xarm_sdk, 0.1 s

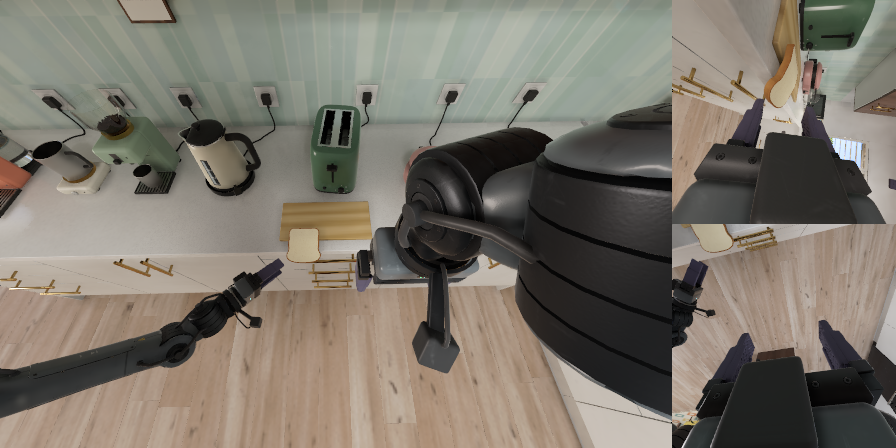R 307 -92 362, 0 0 -100, 0 -100 0, 94. L 431 170 36, 68 -69 -25, 3 -31 95, 56. Camera 225 -1 687, 48 -1 -88, -2 -100 0
right.set_servo_cartesian([307.0, -92.1, 362.3, 180.0, 0.0, 0.0])
right.set_gripper_position(850)
left.set_servo_cartesian([431.4, 169.9, 35.6, 104.5, -10.6, 41.5])
left.set_gripper_position(509)

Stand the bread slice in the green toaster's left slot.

right.set_servo_cartesian([307.1, -92.2, 362.5, 180.0, 0.0, 0.0])
left.set_servo_cartesian([435.9, 167.3, 16.9, 98.4, -4.2, 43.4])
